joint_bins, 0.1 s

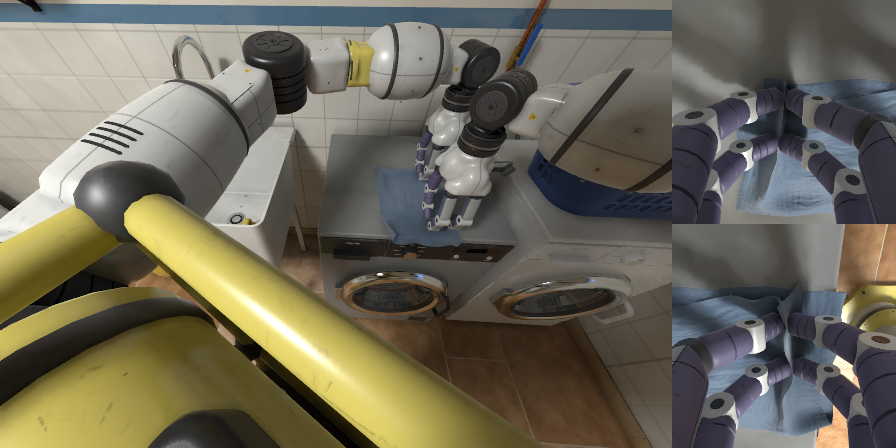R joints 99 11 -95 87 -81 87 44, 676 27 878, 0 0 -100, -86 -52 0, 0, tips 29 -11 232, 29 14 231, -29 21 232, -29 -3 232. L joints 99 14 -99 62 -79 88 -101, 862 118 876, 0 0 -100, -85 -52 0, 0, tips 29 12 234, 29 -13 234, -29 -20 232, -29 5 232. Torso joints 536. Camera 134 42 1395, 52 34 -78, 55 -84 0

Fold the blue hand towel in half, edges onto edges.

128 128 128 128 128 128 128 0 128 128 128 128 128 128 128 128 128 128 128 128 128 128 128 128 128 128 128 1 128 128 128 128 128 128 128 128 128 128 128 128 128
